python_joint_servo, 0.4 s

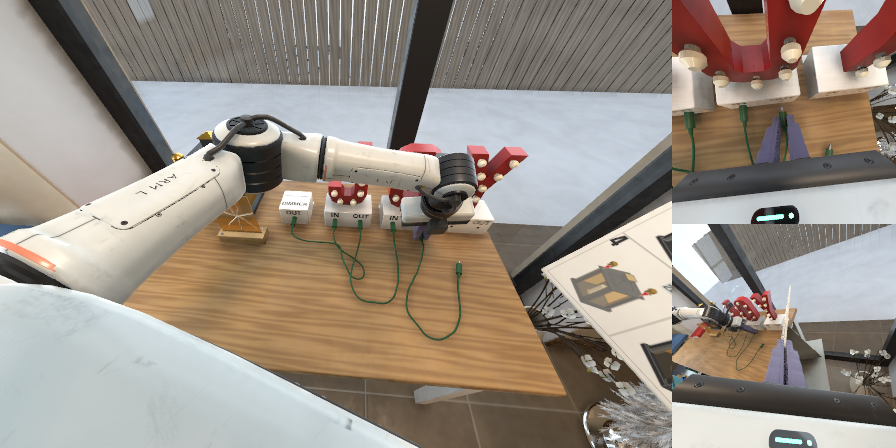R joints 86 90 -68 65 -40 87 -36, 462 -522 301, 54 68 -50, 47 -73 -49, 3. L joints 86 3 -97 74 -113 74 -86, 568 -43 38, 37 -3 -93, 29 -95 14, 13. Torso joints 282. Base. Head 21 48. Camera 143 29 489, 62 24 -74, 37 -93 0
right.servo_j([1.498, 1.565, -1.195, 1.127, -0.691, 1.524, -0.621])
right.gripper.move(0.003)
left.servo_j([1.499, 0.059, -1.693, 1.295, -1.964, 1.293, -1.497])
left.gripper.move(0.013)
torso.move(0.282)
base.move(0.000, 0.000, 0.000)
head.move(0.375, 0.839)

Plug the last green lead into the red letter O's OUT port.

right.servo_j([1.499, 1.563, -1.194, 1.123, -0.691, 1.527, -0.617])
right.gripper.move(0.000)
left.servo_j([1.492, 0.052, -1.689, 1.220, -1.951, 1.269, -1.564])
left.gripper.move(0.000)
